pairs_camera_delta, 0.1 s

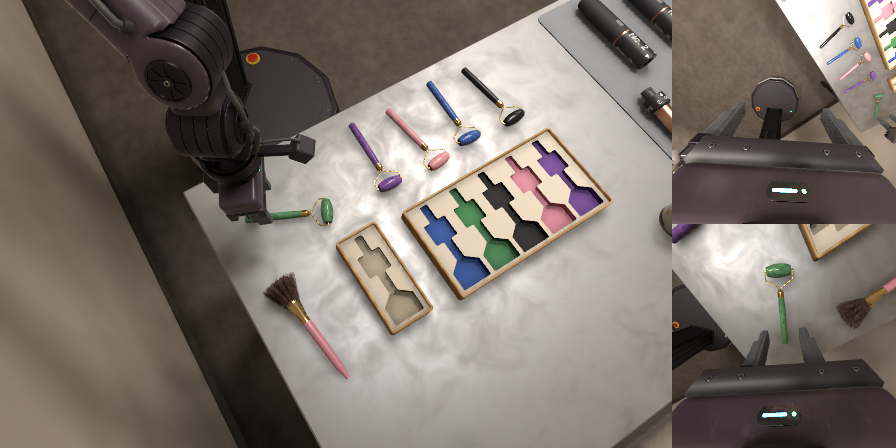R -106 -33 669, 12 34 93, 10 93 -35, 43. L 172 -562 530, -1 35 94, -24 91 -34, 110. Camera 689, 1 -35 -94

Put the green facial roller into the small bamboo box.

R: position x=+2 y=+3 z=+14 grip=-11 | L: position x=+0 y=+0 z=+0 rotation rx=-0.1 ry=+0.0 rz=+0.0
